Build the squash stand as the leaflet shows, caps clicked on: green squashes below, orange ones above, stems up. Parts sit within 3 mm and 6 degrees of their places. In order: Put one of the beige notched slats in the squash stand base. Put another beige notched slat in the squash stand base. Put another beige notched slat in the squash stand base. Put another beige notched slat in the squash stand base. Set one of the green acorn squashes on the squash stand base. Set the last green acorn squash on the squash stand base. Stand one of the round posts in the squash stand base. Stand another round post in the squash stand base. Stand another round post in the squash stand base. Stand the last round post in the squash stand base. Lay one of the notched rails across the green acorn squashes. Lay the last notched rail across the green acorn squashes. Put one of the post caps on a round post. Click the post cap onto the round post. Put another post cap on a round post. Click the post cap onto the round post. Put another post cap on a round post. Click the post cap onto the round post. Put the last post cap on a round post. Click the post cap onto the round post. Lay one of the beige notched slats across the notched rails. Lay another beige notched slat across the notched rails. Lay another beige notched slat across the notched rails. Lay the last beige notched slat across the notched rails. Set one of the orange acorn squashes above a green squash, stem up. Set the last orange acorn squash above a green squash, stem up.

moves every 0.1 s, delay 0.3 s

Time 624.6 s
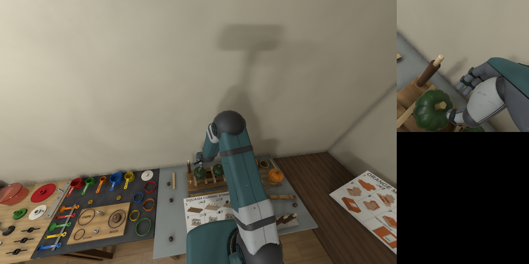C543 R506703381500600491479509597039t515520624i524573626m506574625e522566326

R555502484499512499500
R556502484499513499500m500501500
R556502484499513499500
R556501484499513499500
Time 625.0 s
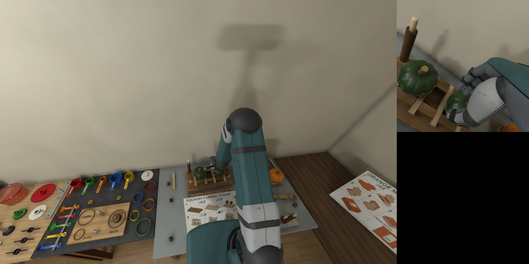C543 R527704373499600491495509599039t515520624i524574626m506574625e533564325

R556501484499514499500
R555501483499514499500t500499500i500501500
R555501482499514499500
R555502481499514499500
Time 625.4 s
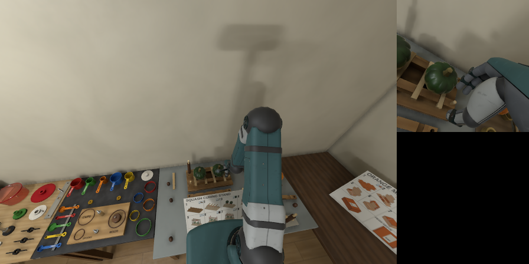C543 R549704366497599490515510598041t515519624i524574626m506575625e546563324

R555502479499514499500
R555502477499514499500
R554503476499514499500
R553504474499514499500
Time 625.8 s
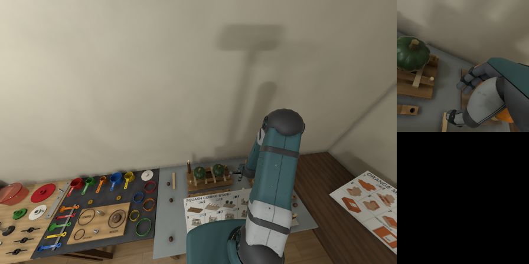C543 R571705358496599489535511593042t515519624i524575626m506575625e560562321

R551505472499514499500
R550505469500514499500
R549505466500515499500
R547505464499515499500
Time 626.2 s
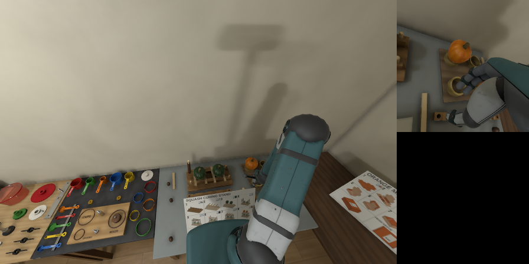C543 R592706348494599489553512584042t515519624i524575626m506575625e573563316

R545505462499515499500
R543505460499515499500
R542504458500515500500
R541502458500516500500
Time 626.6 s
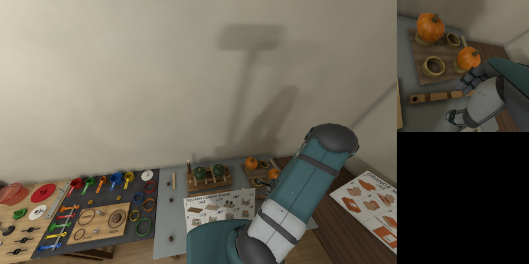C543 R608708336492599490568512572042t515519624i524575626m506575625e586565308

R541500458500516501500
R540500461500516501500
R533503469500513501500
R523505479500509501500
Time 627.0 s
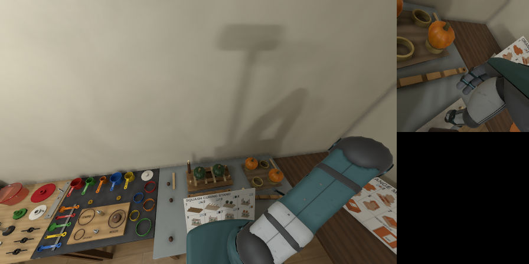C543 R625710320490599492583513555042t515519624i524575626m506575625e596567297

R512504488
hold
hold
hold
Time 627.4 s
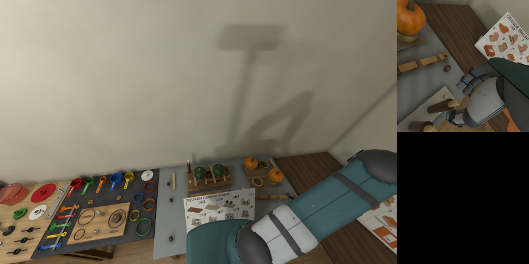C543 R638711307486599495591514538042t515519624i524575626m506575625e602568288

hold
hold
R500510500
R500519500
R501527500
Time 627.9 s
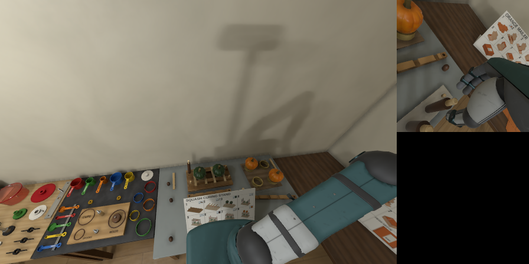C543 R639711306487599495591514538042t515519624i524575626m506575625e603569287

R501530500
R500528500
R500522500
R500512500
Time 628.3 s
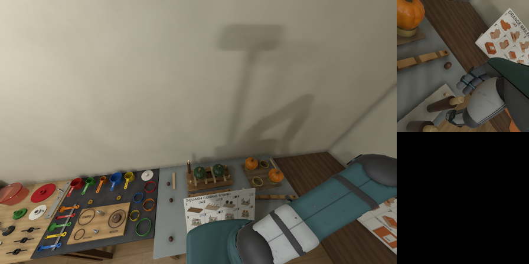C543 R639718306487599494591514538042t515519624i524575626m506575625e607575289

hold
hold
R500500500t500505500i500494500m500495500
hold
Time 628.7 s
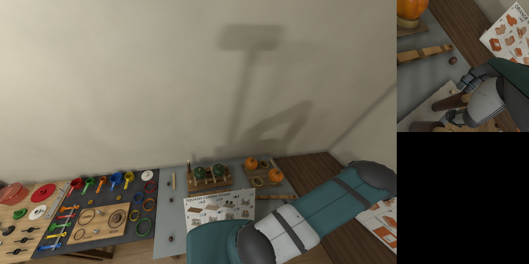C543 R639727306487599494591514538042t515519624i524575626m506575625e611584291

Rt500505500i500494500m500495500
Rt500504500i500494500m500495500
Rt500504500i500494500m500495500
Rt500504500i500494500m500495500
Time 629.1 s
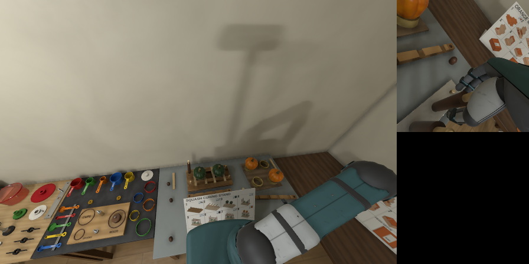C543 R639727306487599494591514538033t515523624i524570626m506571625e611584291

Rt500504500i500494500m500495500
Rt500504500i500494500m500495500
Rt500502500i500493499m500495500
Rt500503499i500497499m500499499
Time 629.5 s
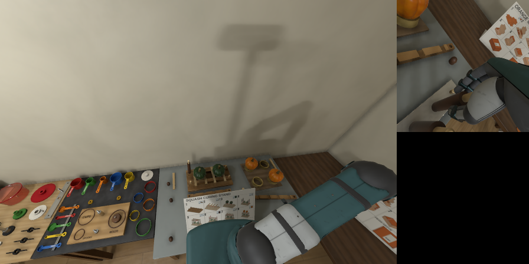C543 R639727306487599494591514538023t515527624i524563626m506565625e611584291

Rt501511497i499495498m500497498
Rt502519494i498493497m500495497
Rt502519494i498492497m500493497
Ri498490497m500492497
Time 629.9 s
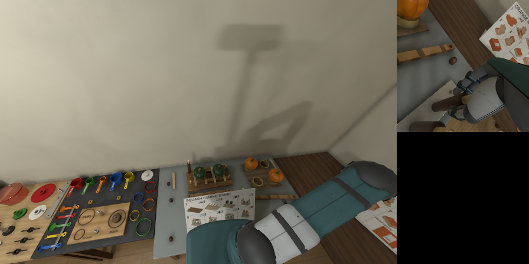C543 R639727306487599495591514538019t515527625i524559626m506562625e611584291

Rm500491497
hold
hold
R500494500
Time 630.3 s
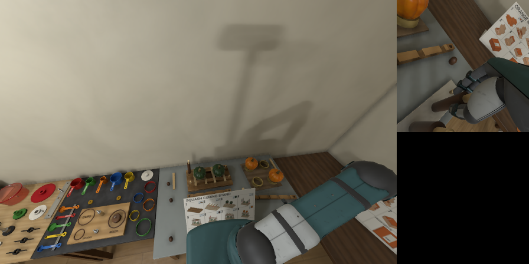C543 R639727306487599495592514538017t515530624i524560626m506562625e611584291

R500488500
R499483500
R498482501
R491483509500497500500
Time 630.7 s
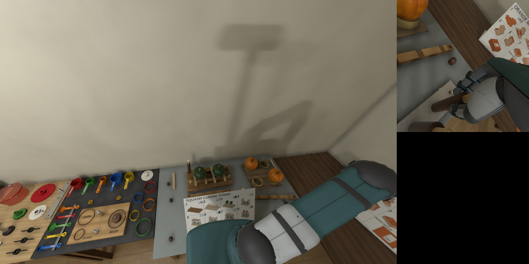C543 R639726306487599495592514538017t515529624i524559626m507562625e611583290

R483485520500493500500
R474488531500490500500
R467490538500488500500
R464491541500486501500
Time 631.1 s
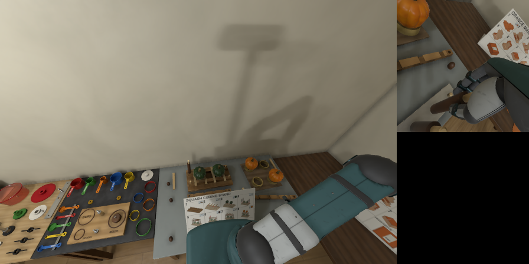C543 R637719309487599494590514541016t515530624i524559626m507562625e607576291

R464492542500485500500
R463493543500485500500
R462493544500485501500
R462493544500486501500
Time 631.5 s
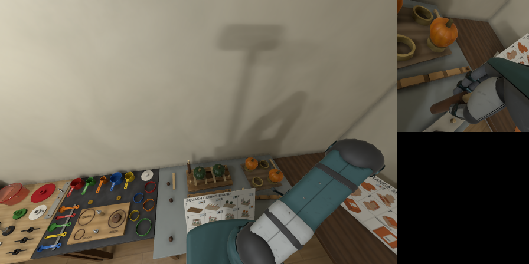C543 R624714324489599492581514557016t515530624i524559626m507562625e599572300

R462494543501486500500
R462494543501486500500
R462494543500486501500
R461494543500486501500
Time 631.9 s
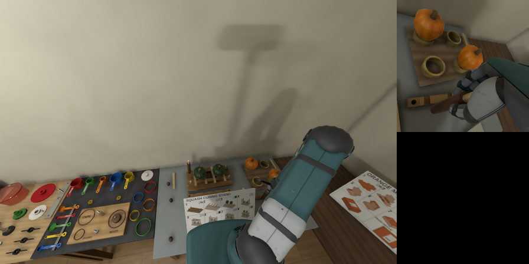C543 R611712339490599489569515571016t515530624i524559626m507562625e588569310

R461495543500487500500
R462495543501487500500
R461495542501488500500
R461495542500488501500
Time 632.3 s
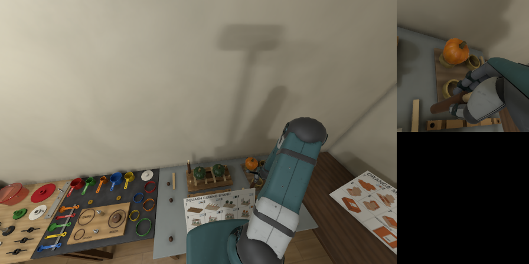C543 R594709358493599487551515585016t515530624i524559626m507562625e576568318

R461496542500489501500
R462496542501489500500
R462496542501490500500
R462497541500490500500
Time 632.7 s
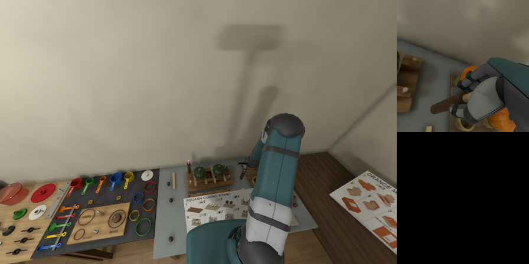C543 R579707376495599486535515593016t515530624i524559626m507562625e565569325

R464498539500491500500
R471501531500493500500
R479502522501496501500
R488502511
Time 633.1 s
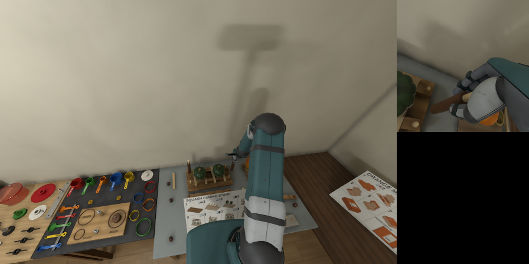C543 R564706394497599486520515597016t515530624i524559626m507562625e556572330

R495500504501499500500
hold
hold
hold
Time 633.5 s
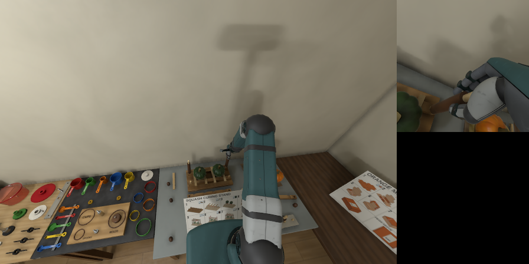C543 R557707401498599486515514598016t515530624i524559626m507562625e551576334

R500502499503500500500
R500504499505500499500
R500505499504499499500
R500506499
R500506499
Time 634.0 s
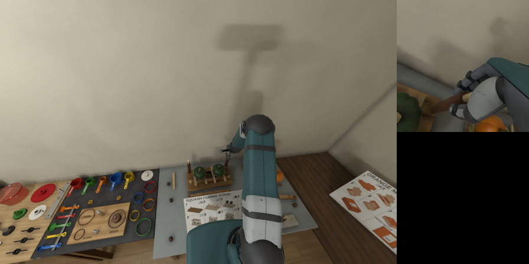C543 R557707402498599488515512598016t515530624i524559626m507562625e551576334

R500505500t502517495m499491495
R500505500
R500505500
R500505500
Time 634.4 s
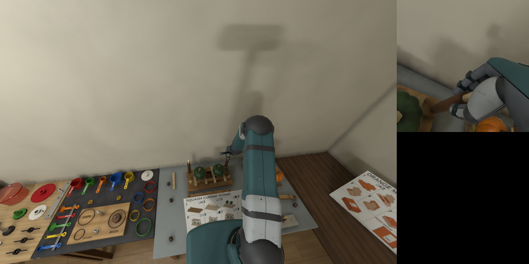C543 R557710401499600491514509599016t515530624i524559626m507562625e551578335

R500505500
R501505500
R501505500
R500505500
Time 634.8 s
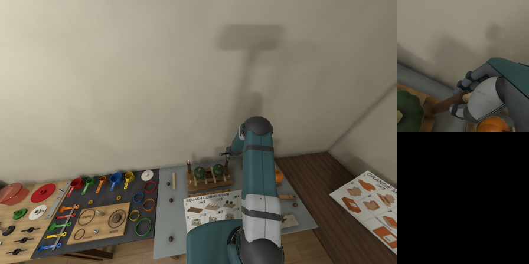C543 R557712401499600491514509599016t516530624i524559626m506562625e551579335

R500505500
R500505500
R500505500
R500503500
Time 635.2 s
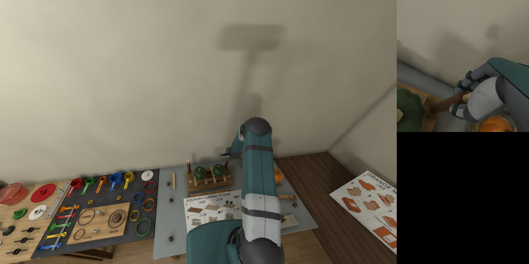C543 R557714401499600491514509599016t516530624i524559626m506562625e551581336

hold
hold
Rt501509498i499495498m500496498
Rt501500500i500499500m500499500
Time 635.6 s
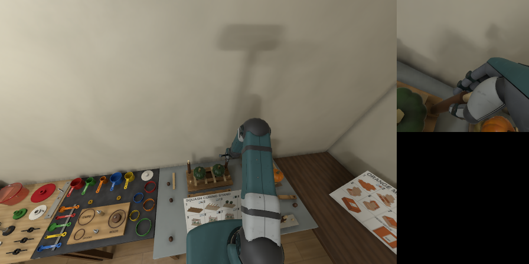C543 R557716402499600491514509599017t516529624i524559626m506562624e551582337

Rt500498500i500502500m500502500
Rt500496500i500504500m500504500
Rt500491500i500511500m500511500
Rt499491500i500514499m500511500
Rt500496500i500510500m500507501
Ri500504500m500502501
Rt500501500
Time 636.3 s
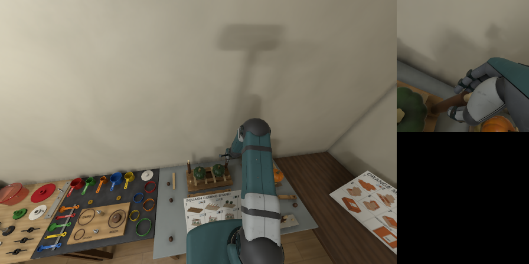C543 R557716401499600491514509599031t516522624i524567626m506569625e551583337

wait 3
R500494500
R500487500
R500481500
R500478500
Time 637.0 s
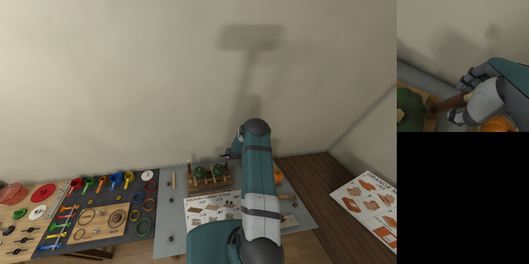C543 R557716401499600491514509599038t515520624i524573626m506573626e551583337

R500477500
R501478499
R505478493500502500500
R511479485500503500500
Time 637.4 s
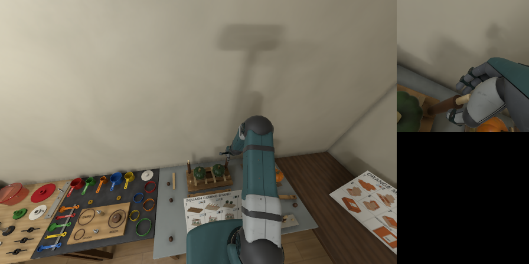C543 R557709401499600491514509599038t515520624i524573626m506573626e551577334

R520484472500505500500
R528490460499507500500t500499500i500501500m500501500
R533496454499509500500
R534500453499510500500
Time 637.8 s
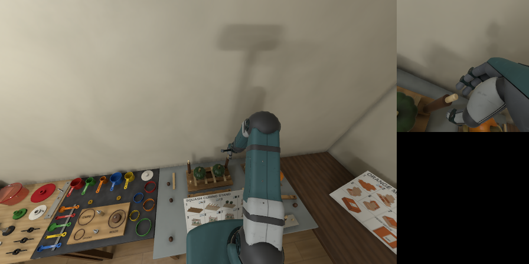C543 R559699398499600492516508598038t515520624i524573626m506573626e551569329

R535503453499511501500
R535504453498512501500t500499500
R536505452498512500500
R536506452498512500500i500501500m500501500
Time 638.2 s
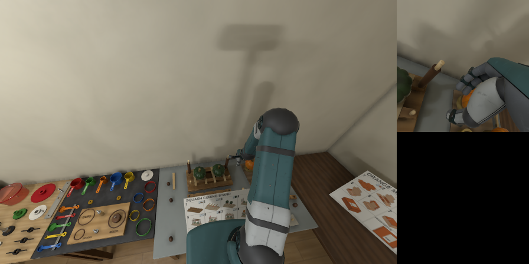C543 R571697380498600492528509596040t515520624i524574626m506574626e557562321

R536507452499513500500
R536508452499514500500
R536508452498515501500
R537509451498516501500
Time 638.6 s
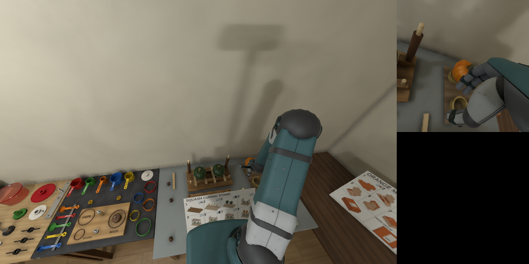C543 R585699361495599490544511589041t515519624i524574626m506574626e566559315

R537509450499516500500
R537510451499517500500
R536510451499517500500
R536510450499517500500
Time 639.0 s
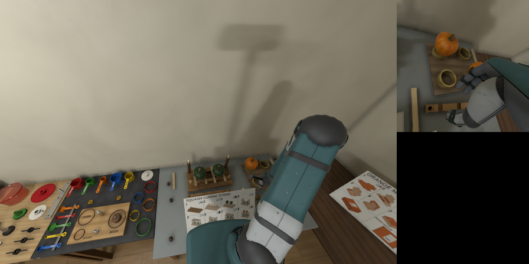C543 R598702341491599490563513577042t515519624i524575626m506575626e578560308

R536511450499517500500
R535512452499517500500
R529511461500514500500
R521509472500509499500
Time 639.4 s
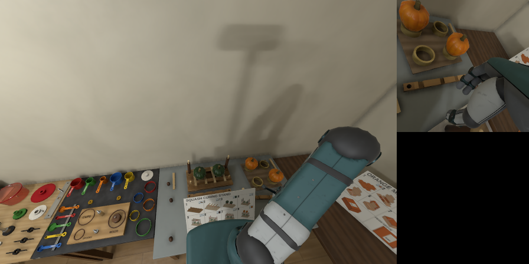C543 R612706321489599492580514559042t515519624i524575626m506575626e590562299

R511506483499505499500
hold
hold
R501500499
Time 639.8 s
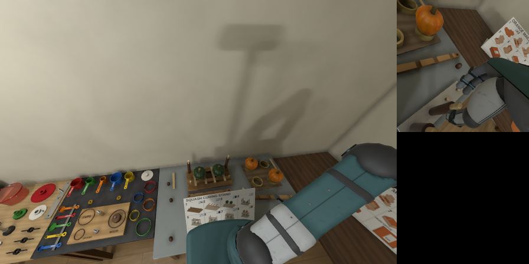C543 R623711306487599495590514542042t515519624i524575626m506575626e599566290

hold
R501500500500500500500
R500505500
R500514500
R501523500
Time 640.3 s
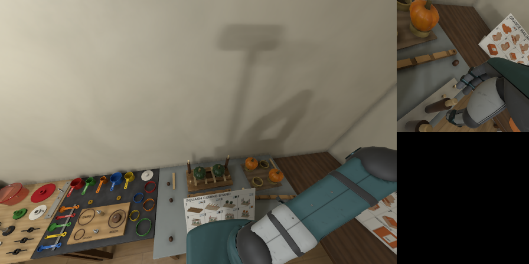C543 R624711304487599494590514541042t515519624i524575626m506575626e601567289

R501529500
R500529500
R499525500
R500517500
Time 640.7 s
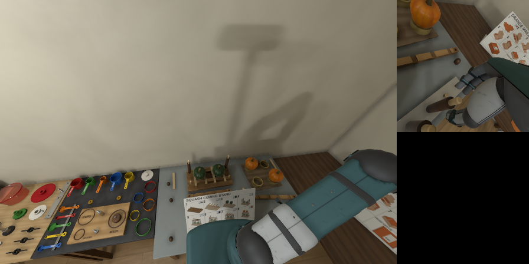C543 R624716304487599494590514541042t515519624i524575626m506575626e604572291

R500508499
hold
hold
R500500500t500505501i500494500m500494500
